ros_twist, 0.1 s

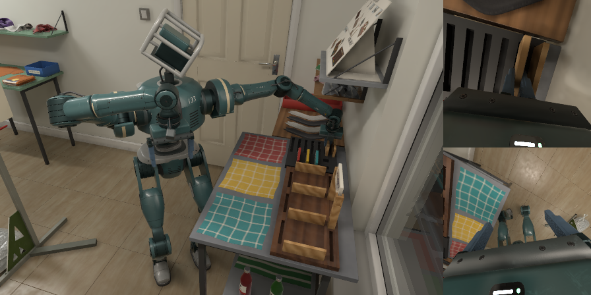R 403 -105 1101, 0 0 -100, 0 -100 0, 110. L 162 804 812, -25 23 -94, 65 76 1, 11. Base. Camera 1184 -295 1629, -77 36 -52, 41 91 2

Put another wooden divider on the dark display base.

right_twist: {linear: {x: 0.000, y: 0.000, z: 0.000}, angular: {x: 0.00, y: 0.00, z: 0.00}}
right_gripper: {position: 0.110}
left_twist: {linear: {x: 0.011, y: -0.005, z: 0.078}, angular: {x: 0.00, y: 0.00, z: 0.00}}
left_gripper: {position: 0.000}
cmd_vel: {linear: {x: 0.000, y: 0.000}, angular: {z: 0.00}}
